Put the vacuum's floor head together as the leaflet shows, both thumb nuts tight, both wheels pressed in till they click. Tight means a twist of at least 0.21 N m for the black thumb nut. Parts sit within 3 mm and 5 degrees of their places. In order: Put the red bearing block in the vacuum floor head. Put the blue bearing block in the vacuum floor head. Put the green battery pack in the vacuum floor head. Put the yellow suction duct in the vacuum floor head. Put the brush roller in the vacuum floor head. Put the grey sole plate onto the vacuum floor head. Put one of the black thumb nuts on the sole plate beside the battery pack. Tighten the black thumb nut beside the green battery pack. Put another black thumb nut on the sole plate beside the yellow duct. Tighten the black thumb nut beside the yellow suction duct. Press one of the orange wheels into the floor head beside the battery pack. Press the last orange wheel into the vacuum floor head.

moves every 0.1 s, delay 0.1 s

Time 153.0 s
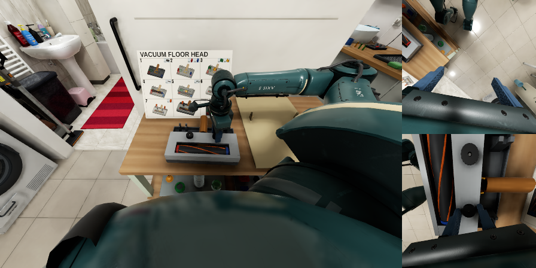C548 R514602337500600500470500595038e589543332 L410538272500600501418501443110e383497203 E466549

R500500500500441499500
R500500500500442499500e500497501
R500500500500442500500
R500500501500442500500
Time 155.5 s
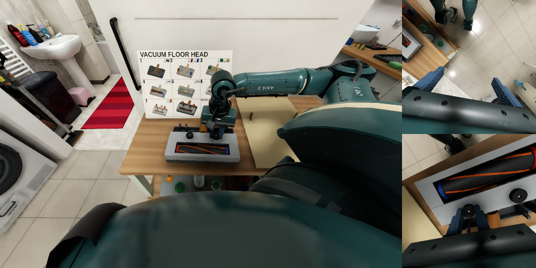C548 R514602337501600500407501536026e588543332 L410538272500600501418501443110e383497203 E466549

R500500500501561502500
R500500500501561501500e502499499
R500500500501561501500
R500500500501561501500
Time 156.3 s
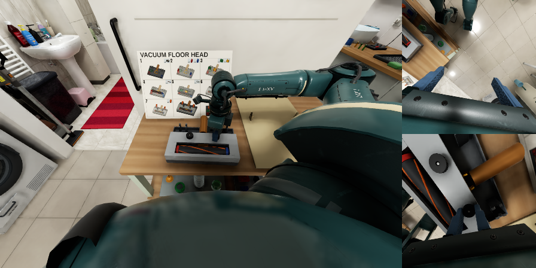C548 R514602337500600500541500591026e589543332 L410538272500600501418501443110e383497203 E466549

R500500501500531500500
R500500501500529500500
R500500501500529500500
R500500500500529500500
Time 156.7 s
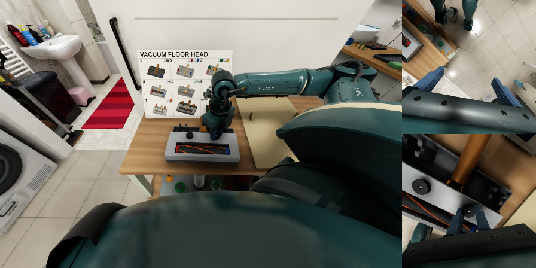C548 R514602337500600500582500557026e589543332 L410538272500600501418501443110e383497203 E466549

R500500500500529500500
R500500501500529501500
R500500501500530501500
R500500501500529501500
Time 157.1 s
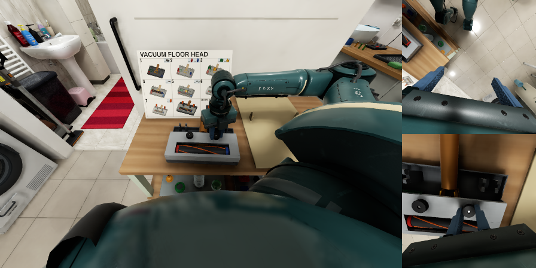C548 R514602337501600500597500525026e589543332 L410538272500600501418501443110e383497203 E466549

R500500500500495500500
hold
hold
hold
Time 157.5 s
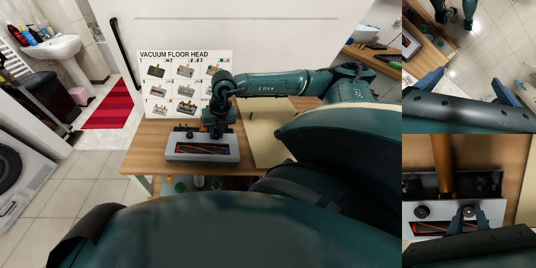C548 R514602337500600500598500518026e589543332 L410538272500600501418501443110e383497203 E466549

hold
R500500500500505500500
R500500500500511500500
R500500500500514500500
R500500500500513500500
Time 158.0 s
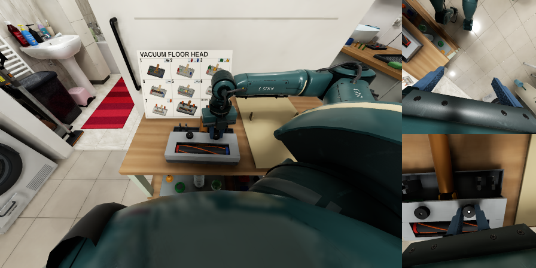C548 R514602337500600500599500512026e589544332 L410538272500600501418501443110e383497203 E466549

R500500500500509500500
hold
hold
R500500500500502500510
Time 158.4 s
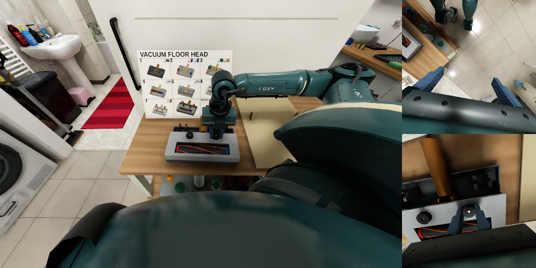C548 R514602337500600500600500501026e589544332 L410538272500600501418501443110e383497203 E466549

R500500500500502500509
hold
hold
hold
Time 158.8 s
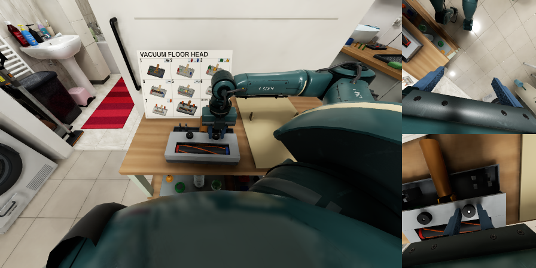C548 R514602337500600500600500500035e589544332 L410538272500600501418501443110e383497203 E466549

hold
R500494500
R502487500
R509477501
R520473503500499500500
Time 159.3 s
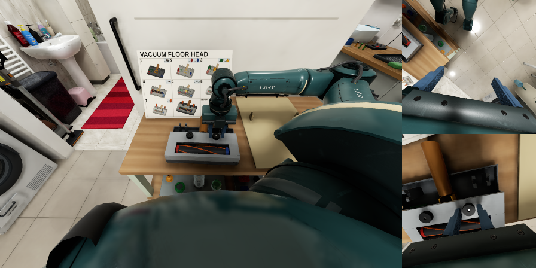C548 R515599337500600500600500499035e590542331 L410538272500600501418501443110e383497203 E466549

R538481507
R554493509500498500500
R562499510500498500500
R564500511500498500500
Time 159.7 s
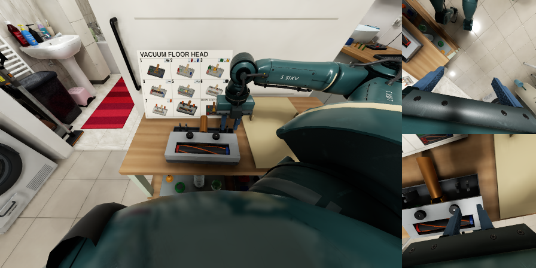C548 R532592340500600500600500501035e606537315 L410538272500600501418501443110e383497203 E466549

R564500511500498499500e532492448
R565500511500498499500
R564501511
R564503511500498499500
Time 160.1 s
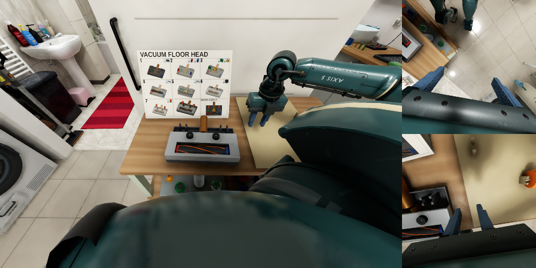C548 R555592344500600500600500504035e615535299 L410538272500600501418501443110e383497203 E466549

R563505511
R562506510500498499500e506497473
R556507509500498500500e504500480
R547507508e502501488
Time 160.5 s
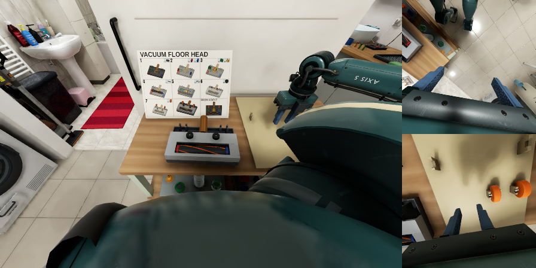C548 R581594349500600500600500506035e619532284 L410538272500600501418501443110e383497203 E466549

R533506506500499499500
R520504504
R509501502
hold
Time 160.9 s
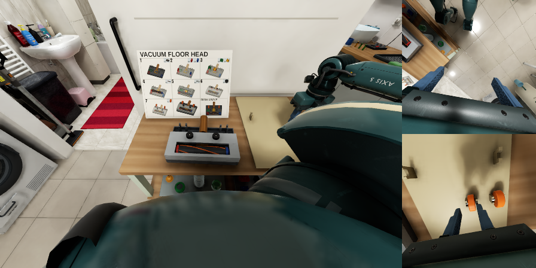C548 R596596351500600500600500507035e620532281 L410538272500600501418501443110e383497203 E466549

R500500500
hold
hold
R501504499500502500500
R501509498500504500500
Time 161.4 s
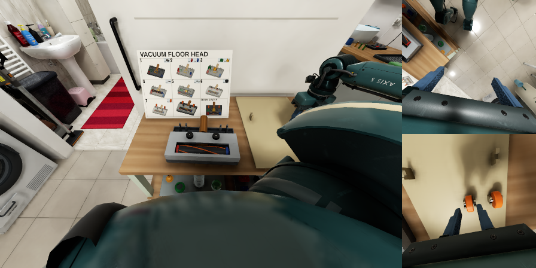C548 R597596351500600500600500507035e620532281 L410538272500600501418501443110e383497203 E466549

R501515497500505500500
R501518497500504500500
R501516498500503500500
R500512500
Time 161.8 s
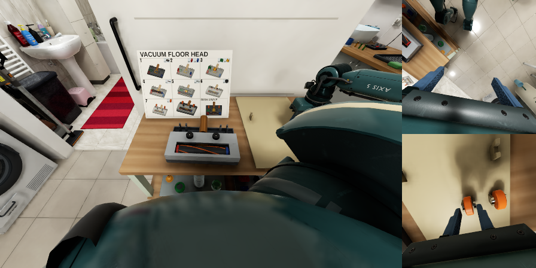C548 R597603350501600499600499501035e620532281 L410538272500600501418501443110e383497203 E466549

R500507500
R500502500
hold
R500499500500500500474
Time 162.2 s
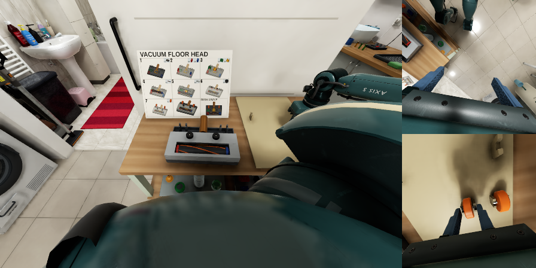C548 R597605350501600500600499500035e620532281 L410538272500600501418501443110e383497203 E466549

R500500500
hold
hold
hold
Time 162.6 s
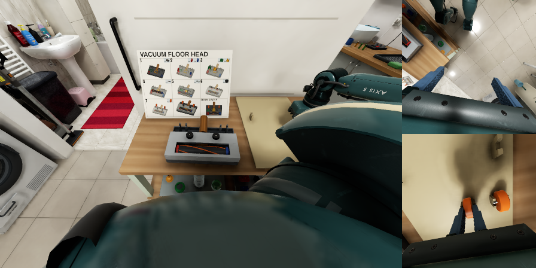C548 R597605350501600500600499500017e620532281 L410538272500600501418501443110e383497203 E466549

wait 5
R500494500
R500486500e501503496
R500474500
R498465500
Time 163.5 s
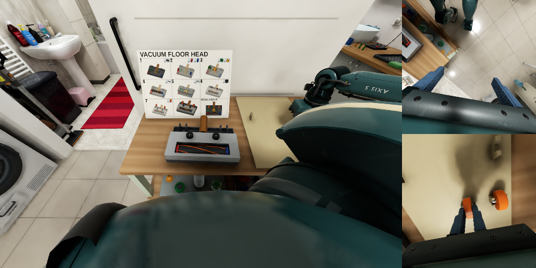C548 R597602350501600500600499500017e620532280 L410538272500600501418501443110e383497203 E466549

R490464500
R478469500
R460481501
R444493502500501501500e495506527
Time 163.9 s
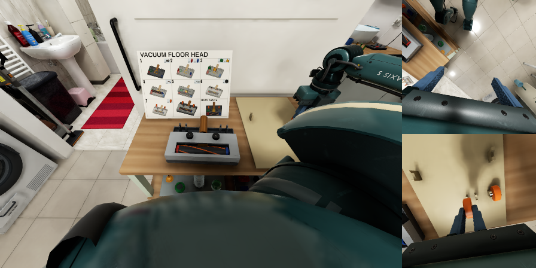C548 R593589350501600500600499500017e620531280 L410538272500600501418501443110e383497203 E466549

R436500502
R433501502
R433500502500501500500
R433500502
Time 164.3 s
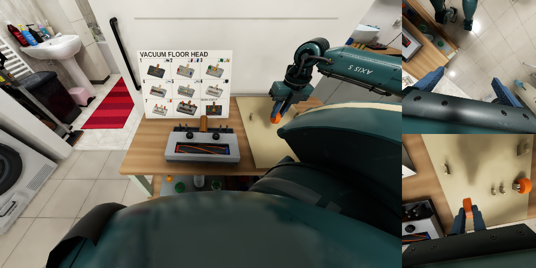C548 R568587351500600500600500499017e617533294 L410538272500600501418501443110e383497203 E466549

R434500502500501501500
R434500502500501501500
R434500502500502501500
R433500502
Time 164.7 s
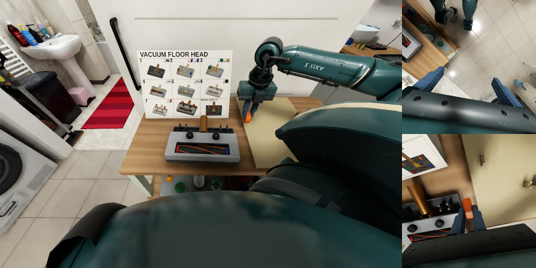C548 R541587351501600500600499498017e606537315 L410538272500600501418501443110e383497203 E466549

R434500502e449509546
R433499502500501500500e444506542
R434499502
R434500501500501501500
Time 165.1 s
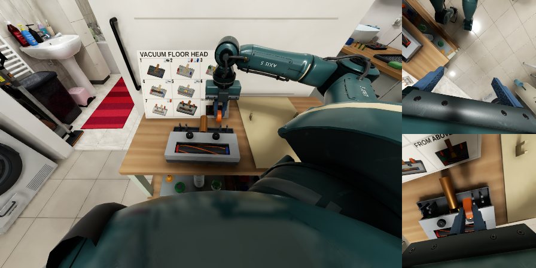C548 R513587352501600500600499496017e585541334 L410538272500600501418501443110e383497203 E466549

R437500501
R442502501
R456511501
R472519501
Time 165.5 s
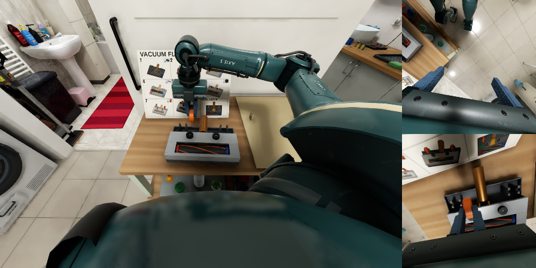C548 R487587353501600499600499495017e561543344 L410537272500600501418501443110e383497203 E466549

R488521501
R497517500
R501510500500501500500
R501504500
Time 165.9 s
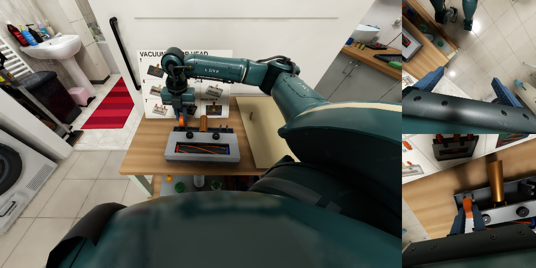C548 R480594353500600500600500495017e554546345 L410537272500600501418501443110e383497203 E466549

hold
hold
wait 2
R500501501
R500502501500499500500
